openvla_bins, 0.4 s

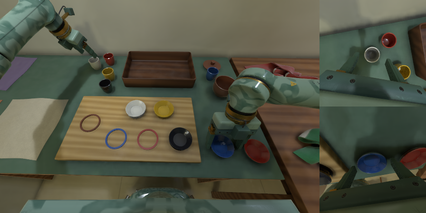R 213 127 409, -1 82 58, 100 1 0, 93. L -342 -254 583, 16 23 96, 90 36 -24, 72. Base. Head 0 56. Camera 438, 0 -56 -83

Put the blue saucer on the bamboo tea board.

128 132 133 128 128 128 216 128 128 128 128 128 128 167 128 128 128 128 128
